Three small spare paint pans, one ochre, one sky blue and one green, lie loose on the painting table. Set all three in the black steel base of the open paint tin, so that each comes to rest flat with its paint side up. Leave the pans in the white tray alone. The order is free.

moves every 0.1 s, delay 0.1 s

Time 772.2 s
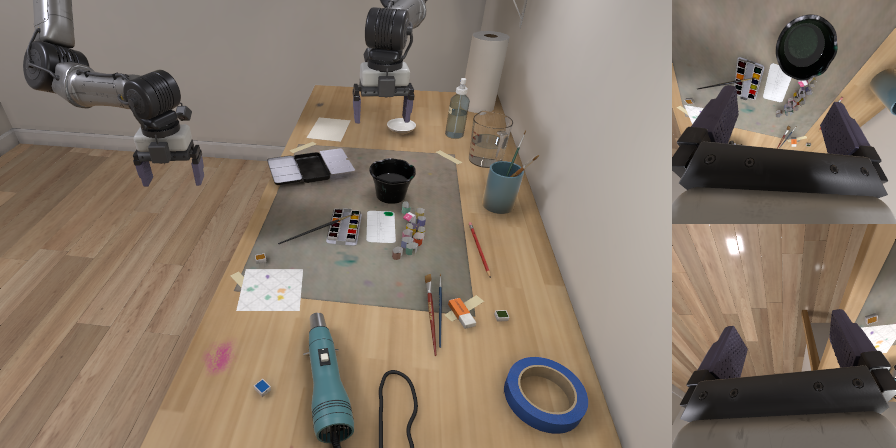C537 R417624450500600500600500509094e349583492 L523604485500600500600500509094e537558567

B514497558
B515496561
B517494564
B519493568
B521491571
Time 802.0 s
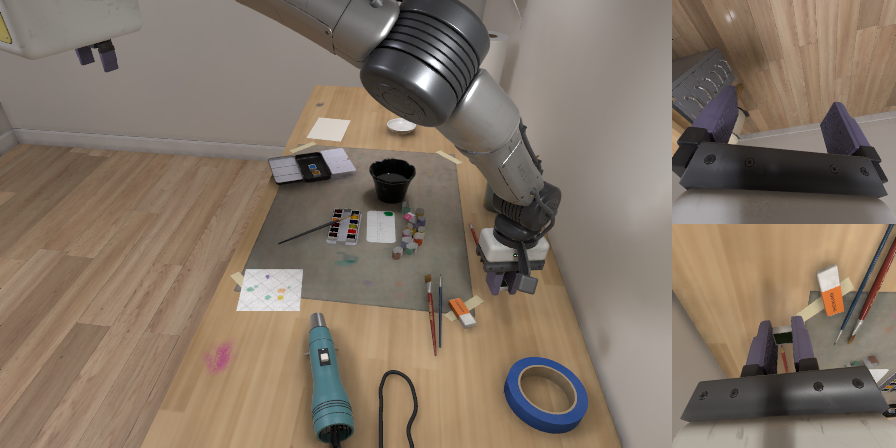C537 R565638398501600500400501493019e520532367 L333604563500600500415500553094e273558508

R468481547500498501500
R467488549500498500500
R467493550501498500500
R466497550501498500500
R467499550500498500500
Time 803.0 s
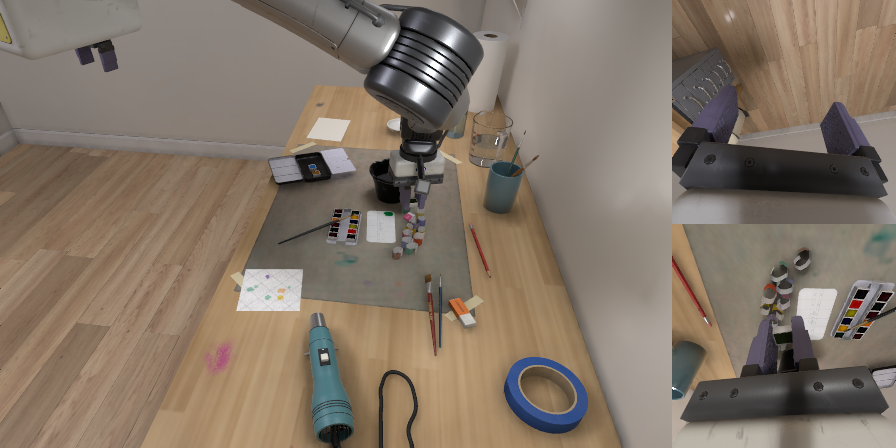C537 R531632448500600500401500484019e520544379 L333604564500600500415500553094e273558508

R466500550501497500500e497525532
R467500550501497500500e496524535
R467500549500497500500
R466500549
R466501549500498500500
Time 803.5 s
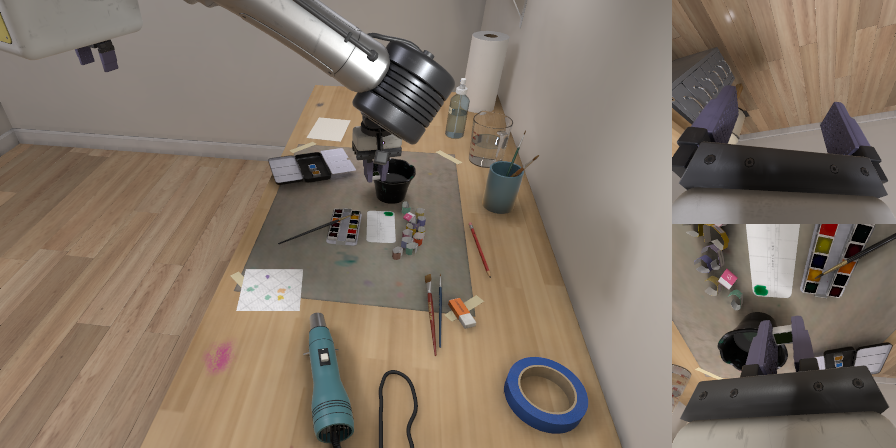C537 R513632474500600500402500480019e517557397 L333604563500600500415500553094e273558508

R467501549500497500500
R467500549500497500500
R466500549500498500500
R466501549500498500500
R467503549500498500500
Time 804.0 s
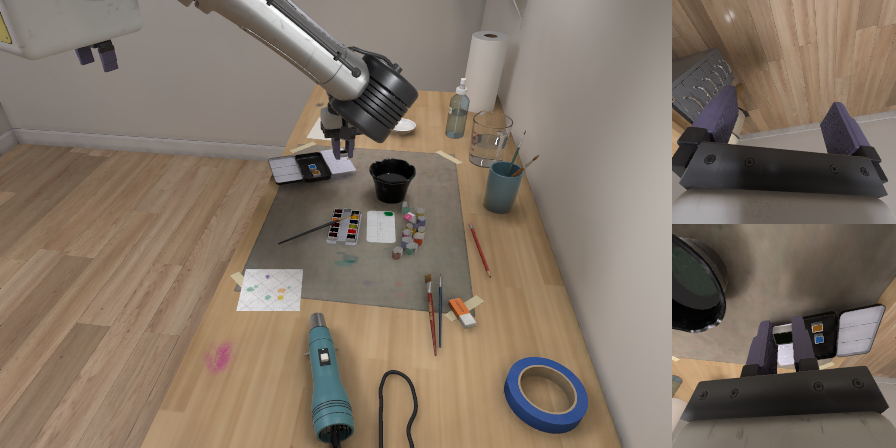C537 R496632499500600500403500475019e508567420 L333604564500600500415500553094e273558508

R467505549501498500500
R467509548501498500500
R469516546500498500500
R473523541
R481526528500499499500
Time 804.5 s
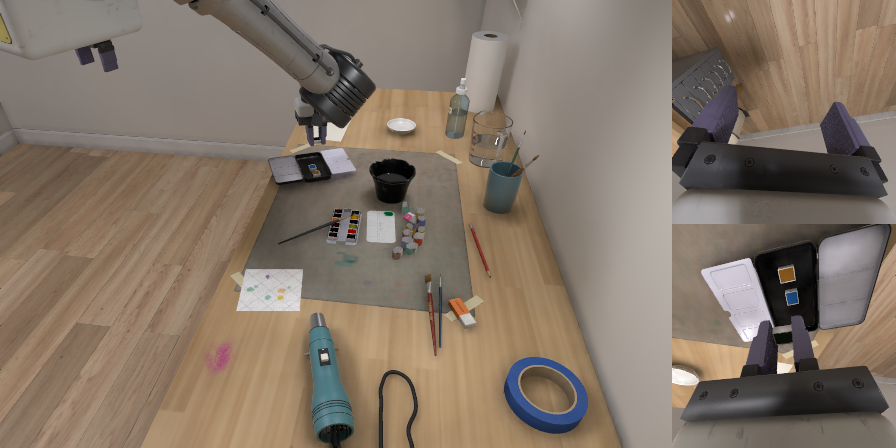C537 R480639523499600499404499472019e493572445 L333604564500600500415500553094e273558508

R490525514
R497516504
hold
hold
hold
hold
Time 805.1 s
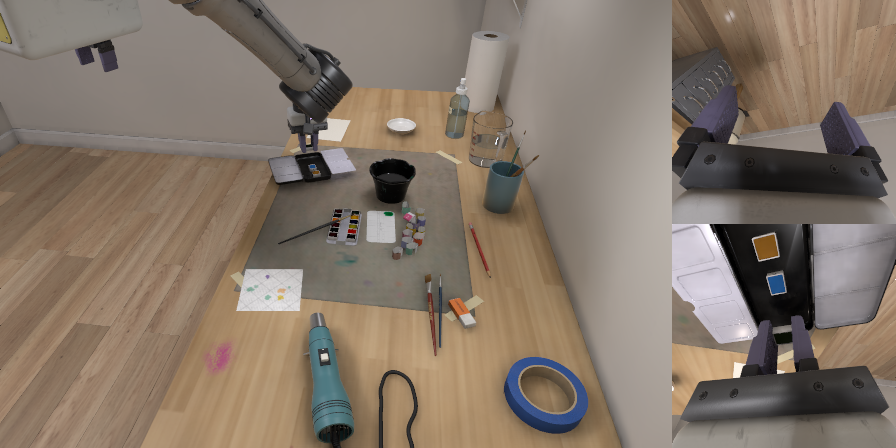C537 R477646526501600500404500472019e487573450 L333604564500600500415500553094e273558508

R501508500
R501516500
R500521499500500501500
R499520499
R500516500
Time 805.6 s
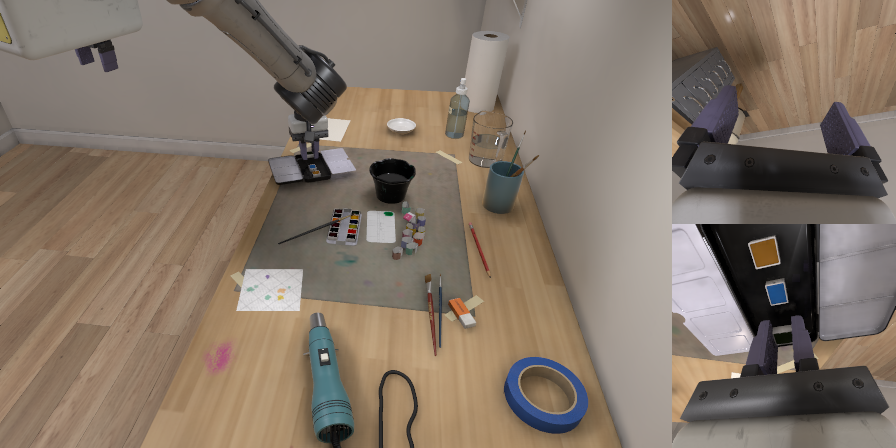C537 R477653526500600500404499472019e484575451 L333604563500600500415500553094e273558508

R500512500500500500510
hold
R500503500
hold
hold
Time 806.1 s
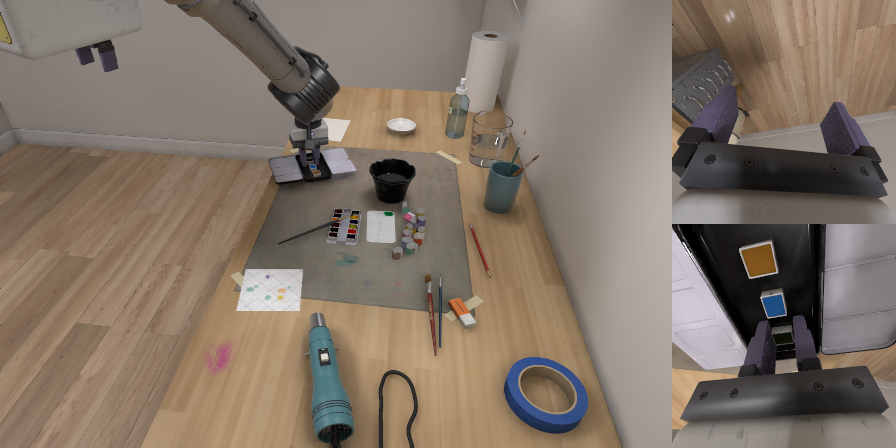C537 R477656526500600500404499472029e481575453 L333604564500600500415500553094e273558508

hold
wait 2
R500488499e511496496
R500473498500500500540e519493491
R502458496500500500540
R503452492500500500540
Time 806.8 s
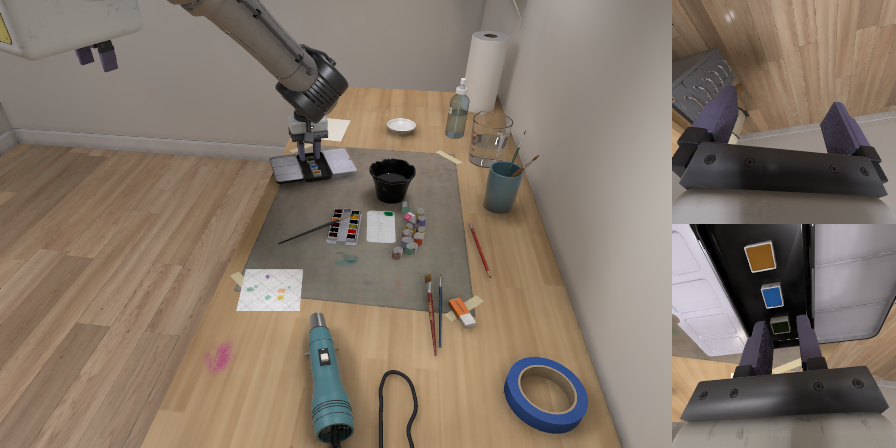C537 R477647526500600500404500472036e488573449 L333604564500600500415500553094e273558508

R506455481500500500540
R509463470500500500540
R509477467500500500540
R507488473
R503496485
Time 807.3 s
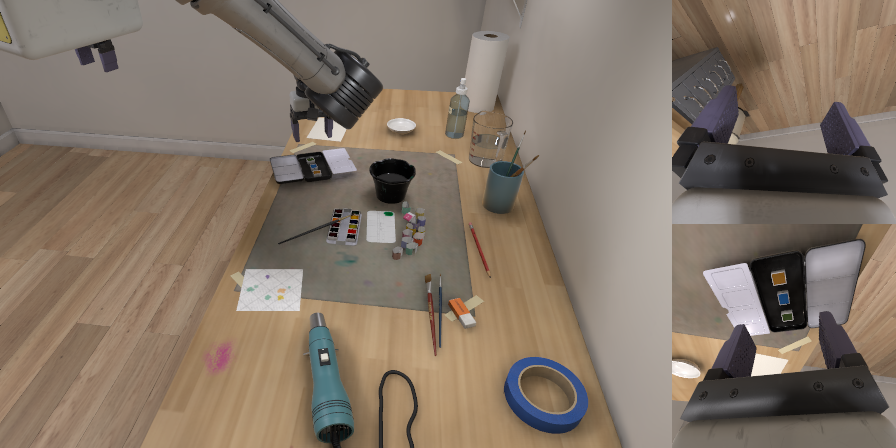C537 R481630513500600501404501472081e501570435 L333604563500600500415500553094e273558508

hold
hold
hold
hold
hold
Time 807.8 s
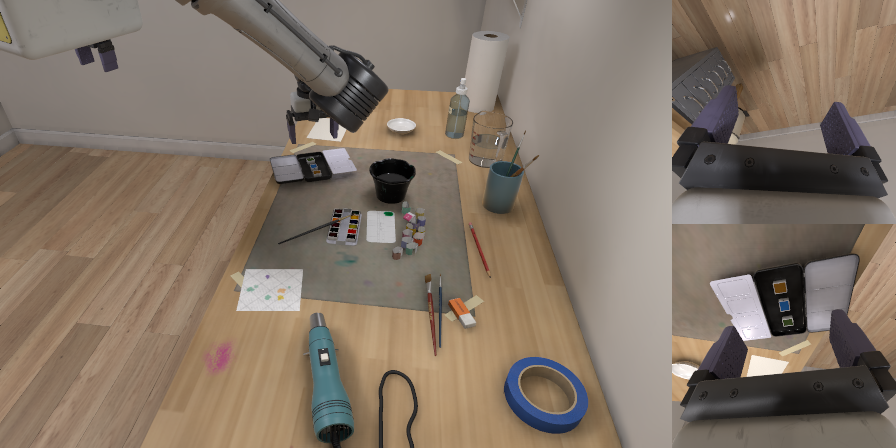C537 R481630512500600500404500472094e501570434 L333604563500600500415500553094e273558508

hold
hold
hold
hold
hold
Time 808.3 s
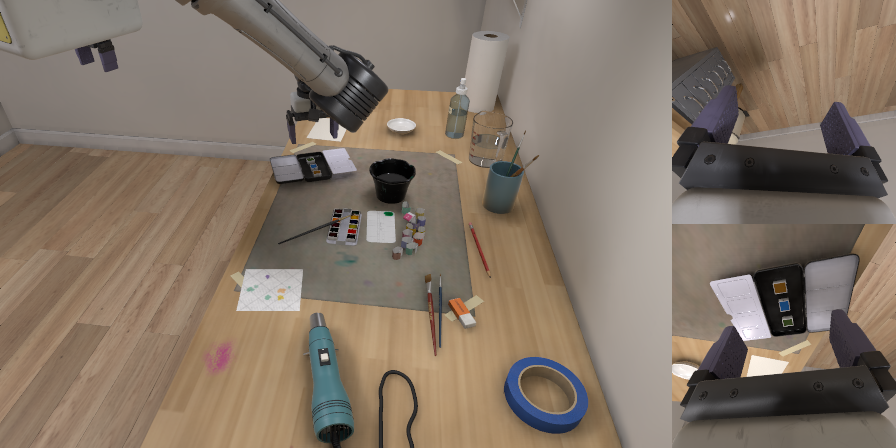C537 R481630512500600500404500472094e501570434 L333604564500600500415500553094e273558508

done
